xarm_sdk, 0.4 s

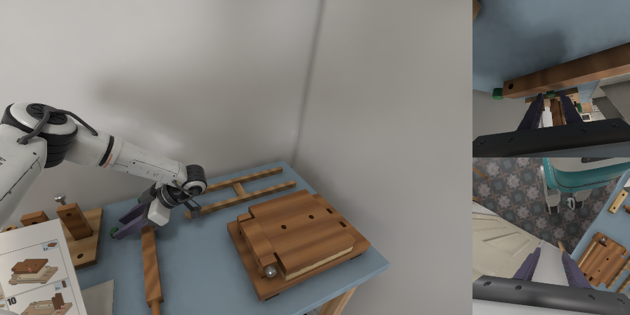R 331 -196 329, 0 0 -100, 32 95 0, 56. L 346 503 33, -47 67 -57, -82 -57 0, 41. Base. Camera 148 41 532, 73 38 -56, 47 -89 0
right.set_servo_cartesian([331.0, -196.1, 328.7, -179.9, 0.0, 161.3])
right.set_gripper_position(371)
left.set_servo_cartesian([346.2, 502.9, 32.5, 180.0, 55.0, -55.0])
left.set_gripper_position(271)
base.move(0.0, 0.0, 0.0)

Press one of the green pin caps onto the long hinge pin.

left.set_servo_cartesian([336.9, 518.8, 21.4, 180.0, 55.0, -55.0])
